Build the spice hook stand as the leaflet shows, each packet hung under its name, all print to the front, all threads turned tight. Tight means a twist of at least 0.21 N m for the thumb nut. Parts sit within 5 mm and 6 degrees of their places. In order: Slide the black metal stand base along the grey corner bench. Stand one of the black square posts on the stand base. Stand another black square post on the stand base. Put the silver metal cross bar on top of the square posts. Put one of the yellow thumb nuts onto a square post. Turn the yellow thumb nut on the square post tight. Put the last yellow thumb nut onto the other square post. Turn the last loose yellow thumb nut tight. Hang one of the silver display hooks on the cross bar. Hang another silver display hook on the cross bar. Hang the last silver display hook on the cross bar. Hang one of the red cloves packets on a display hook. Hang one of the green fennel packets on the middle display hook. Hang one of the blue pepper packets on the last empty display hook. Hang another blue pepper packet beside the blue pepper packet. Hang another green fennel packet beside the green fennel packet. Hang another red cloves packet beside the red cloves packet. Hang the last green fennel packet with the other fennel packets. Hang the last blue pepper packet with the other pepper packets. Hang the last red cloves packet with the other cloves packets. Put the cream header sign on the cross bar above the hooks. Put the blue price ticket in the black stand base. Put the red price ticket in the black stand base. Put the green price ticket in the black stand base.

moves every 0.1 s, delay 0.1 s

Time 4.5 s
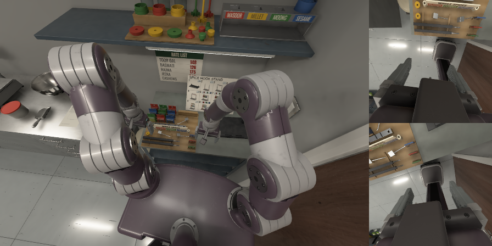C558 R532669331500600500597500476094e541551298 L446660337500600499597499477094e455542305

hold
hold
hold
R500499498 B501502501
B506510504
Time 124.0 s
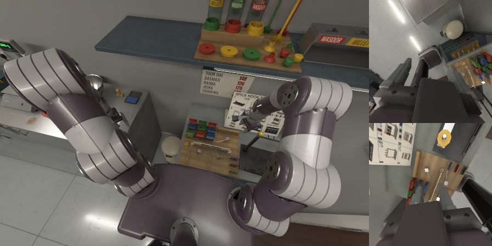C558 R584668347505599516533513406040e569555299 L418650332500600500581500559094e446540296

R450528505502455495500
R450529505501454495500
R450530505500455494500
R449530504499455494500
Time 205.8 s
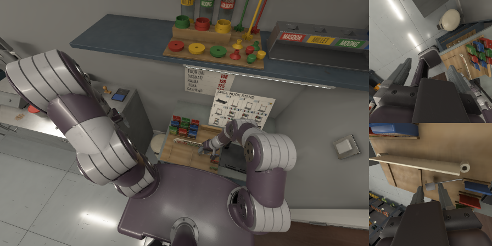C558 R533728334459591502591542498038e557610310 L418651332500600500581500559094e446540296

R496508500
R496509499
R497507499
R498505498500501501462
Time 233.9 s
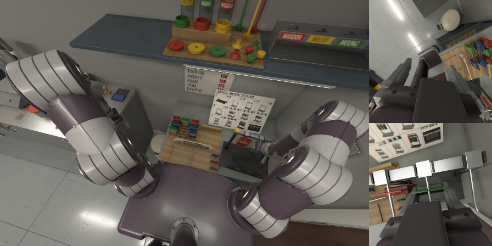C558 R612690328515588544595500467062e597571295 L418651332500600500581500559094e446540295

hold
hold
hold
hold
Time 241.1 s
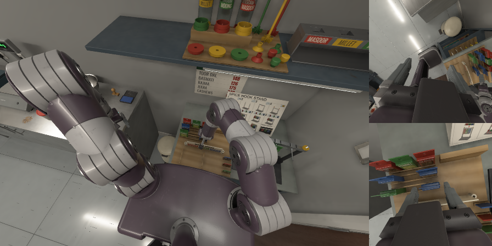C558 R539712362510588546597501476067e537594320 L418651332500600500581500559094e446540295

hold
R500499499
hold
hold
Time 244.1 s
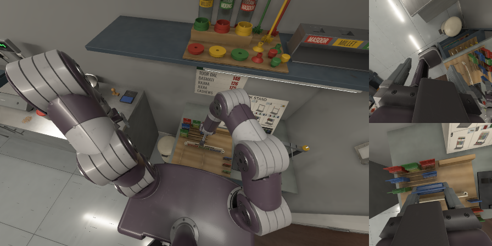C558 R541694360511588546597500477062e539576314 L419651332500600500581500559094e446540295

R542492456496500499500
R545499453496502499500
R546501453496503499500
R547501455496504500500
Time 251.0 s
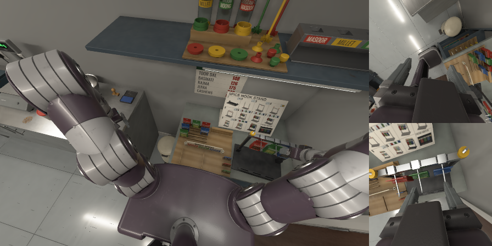C558 R635669311516590541594500465067e603553276 L418650332500600500581500559094e445540296

R436507519497498502500
R437509520498495501500
R439510523499494501500
R442513527499493500500
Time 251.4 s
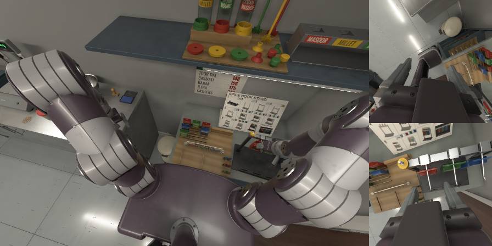C558 R608672319513592537595499467067e587552283 L418651332500600500581500559094e446540295

R445517531499492500500
R448520534500492500500
R451522537501493500500
R453525539502495500500
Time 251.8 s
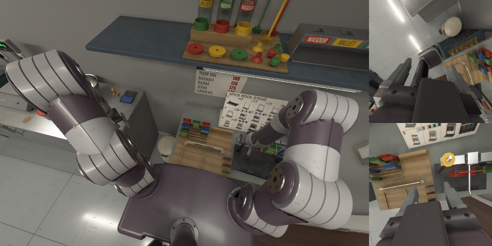C558 R584679333511592537597498477067e572559294 L418651332500600500581500559094e446540296

R456526541503497500500
R458526541503498500500
R458526542503499500500
R458527542504501501500
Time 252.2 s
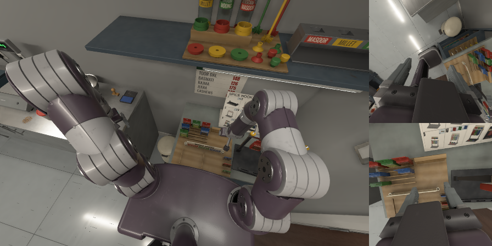C558 R565690350510591540598497481067e558571307 L418651332500600500581500559094e446540295

R459527542504502501500
R461527540504503501500
R465528536504503501500
R477526523504502501500
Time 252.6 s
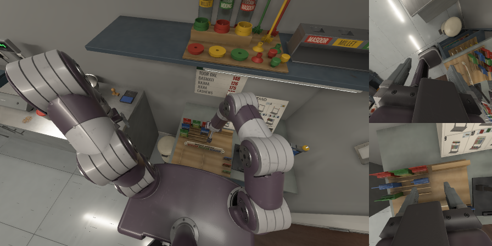C558 R548703368511590543598499478067e545586319 L418651332500600500581500559094e446540295

R489523510
R496513503
R499504500
hold
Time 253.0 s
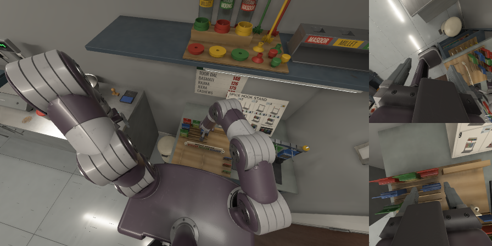C558 R542712375512588546597500476067e540597322 L419651332500600500581500559094e446540295

R500500499
hold
hold
hold
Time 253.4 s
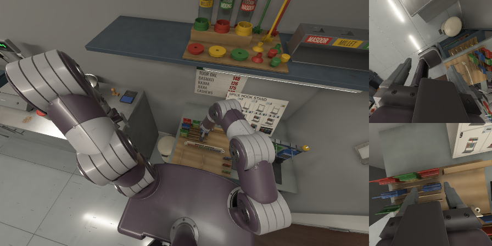C558 R541712375511588546597500476067e540598322 L418651332500600500581500559094e446540295

hold
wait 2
R502499498
hold
hold
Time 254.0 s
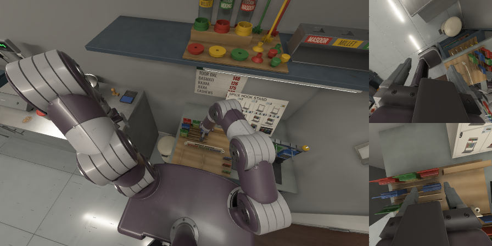C558 R542712375511588546597500476067e540598322 L418651332500600500581500559094e446540295

hold
R502500498
R502503498501499501500
R502508498
R501513498
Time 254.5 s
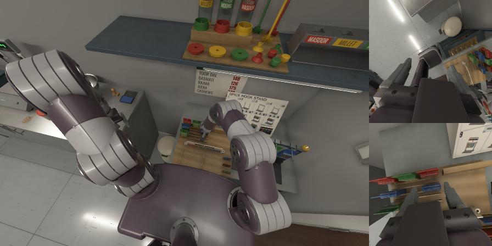C558 R542714375510588547597501477067e541598322 L418651332500600500581500559094e446540295

R501518499
R500522499
R500522498
R500520498
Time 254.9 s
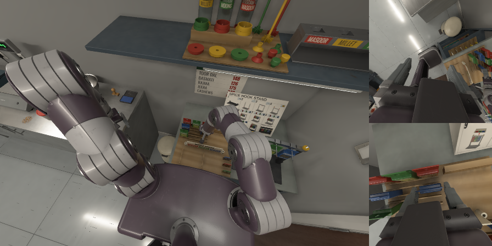C558 R542723375510588546597501477067e541606322 L418651332500600500581500559094e446540295

R501514499
R501508499500500500495
R500503499
R500501498500500500495
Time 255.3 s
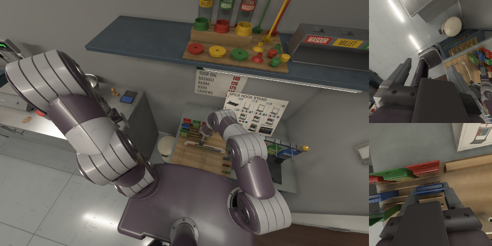C558 R542728375510588546597501477062e541613323 L418651332500600500581500559094e446540295

hold
R501500499
hold
R501498499
R501489499
R501476499501500500505
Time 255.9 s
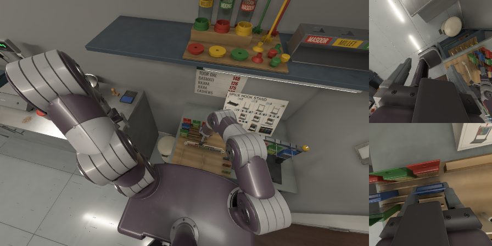C558 R542728375510588546597501477062e541613323 L418651332500600500581500559094e446540295

R501459498
R501445498
R501438498
R503437496499500500500
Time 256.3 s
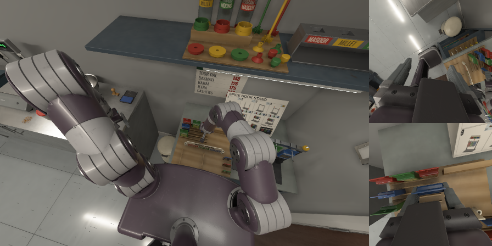C558 R542712374510588547597501477062e541597321 L418651332500600500581500559094e446540295

R512446485498498499500
R523459472497497499500
R533478459496496499500
R540493450495495499500
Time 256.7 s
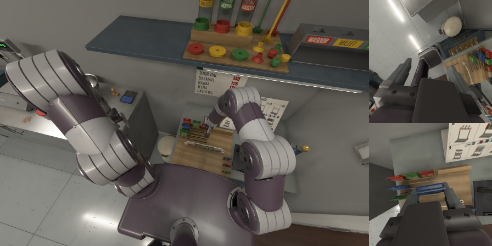C558 R547689369509588546598500480062e546575314 L419651332500600500581500559094e446540295

R542500447495496499500
R541501447495497500500
R541501448496499500500
R542501448497501500500
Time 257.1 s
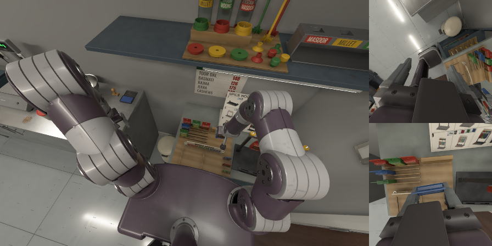C558 R563688347507591540599498487062e558569304 L418651332500600500581500559094e446540296

R544501449497504501500
R546501451498506501500
R548500455499508501500
R551500458499509501500
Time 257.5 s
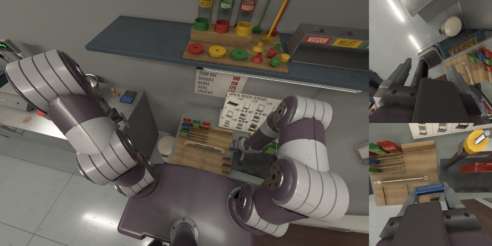C558 R582688326507593537599500483062e574566295 L418651332500600500581500559094e446540296

R553500460500510500500
R555500464501509500500
R557500467502508500500
R559500470502506499500
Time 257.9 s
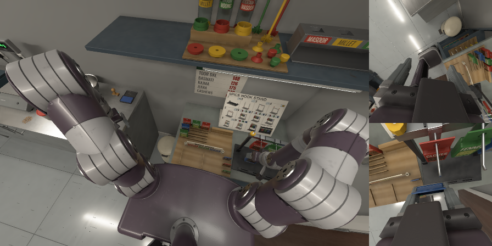C558 R604688309509593537596502471062e594566283 L418651332500600500581500559094e446540296

R560500472503503498500
R561499474504501497500
R559499480504498497500
R555499488504496496500
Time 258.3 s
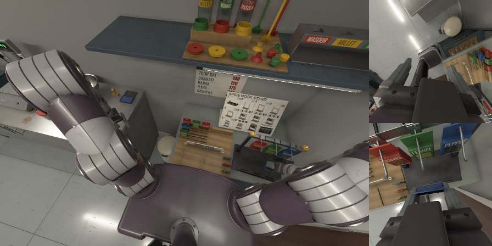C558 R629689297512590541594503466062e611568270 L418650332500600500581500559094e445540296

R539500502
R522499513501502498500
R509498512
R502498505
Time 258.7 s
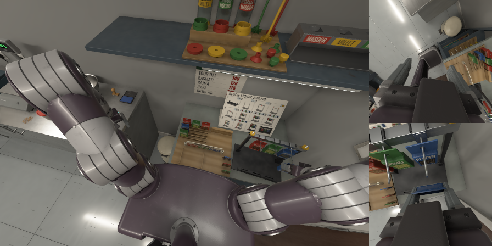C558 R646689298514588545595501469062e618572267 L418650332500600500581500559094e445540296

hold
hold
hold
hold
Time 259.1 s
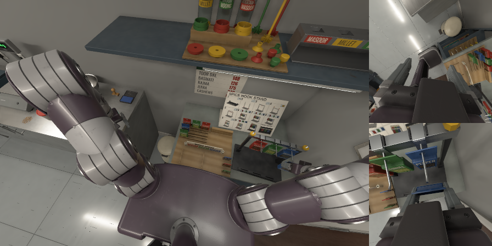C558 R647689299515588545595500468062e618572267 L418651332500600500581500559094e445540296

R500499500
hold
hold
hold
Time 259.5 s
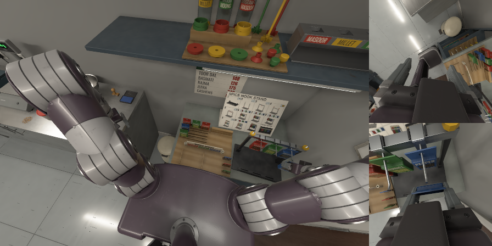C558 R647689299515588545595500468062e618572267 L418650332500600500581500559094e445540296

hold
hold
R498499500
hold
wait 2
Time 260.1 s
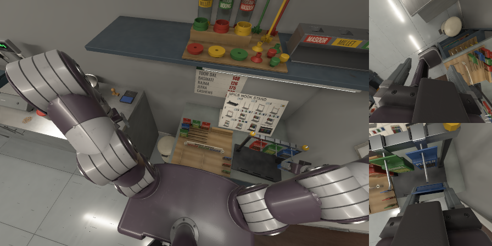C558 R647689299515588545595500468062e618572268 L418650332500600500581500559094e445540296

R500499504
R501499510
R502501512
R503502513
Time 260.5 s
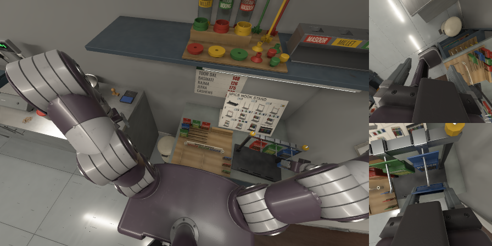C558 R648689302515588544595500468062e618572269 L418650332500600500581500559094e445540296

R505501515
R506500517
R505500517
R504500514
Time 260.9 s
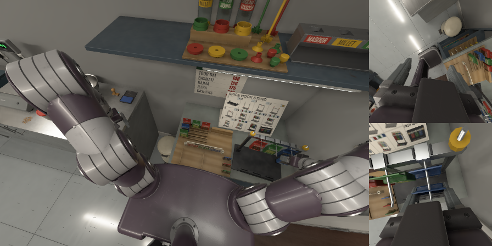C558 R650690309515588544595500468062e618574274 L418650332500600500581500559094e445540296

R502500507
R500499502
hold
hold
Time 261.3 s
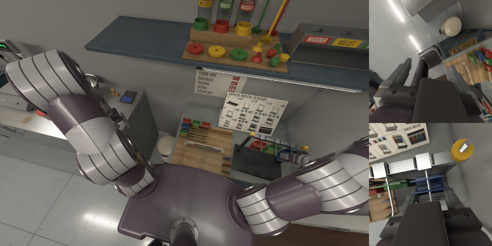C558 R651690312515588545595500468062e618575276 L418650332500600500581500559094e445540296

R499499499500500500510
R499499499500500500508
hold
hold
hold
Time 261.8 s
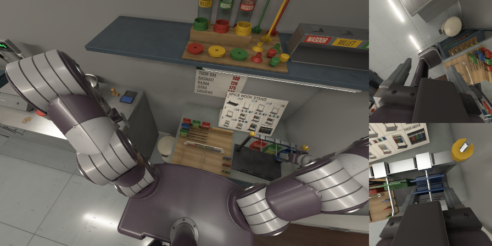C558 R651690312515588545595500468064e618575276 L418650332500600500581500559094e445540296

hold
hold
hold
hold
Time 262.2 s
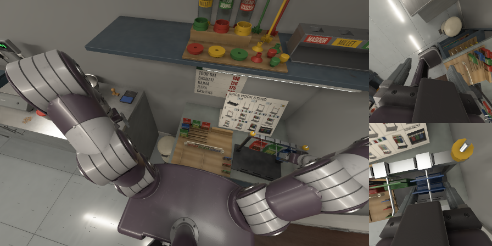C558 R651690312515588545595500468070e618575276 L418650332500600500581500559094e445540296

hold
R499498499
R498490494
R496478489
R494464482
